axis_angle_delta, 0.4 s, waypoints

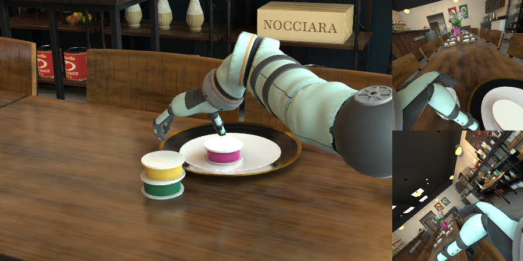R 411 -383 1073, 73 68 8, 67 -73 11, 81, tips 13 -10 103, 18 89 104, 3 90 105. L 738 15 849, 18 -51 -84, -94 -33 0, 81, tips 13 9 104, 18 -85 106, 3 -87 105. Camera 342 936 1225, 36 -86 -35, -92 -38 -3

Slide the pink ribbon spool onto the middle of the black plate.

right position: 0.0 0.0 0.0; rotation: -0.80 -0.58 0.13 0.1
left position: -2.6 -5.9 -1.9; rotation: -0.05 -0.02 -1.00 6.9; thumb: 0.0 0.0 0.0; index: 0.0 -0.2 -0.1; middle: 0.0 0.0 0.0
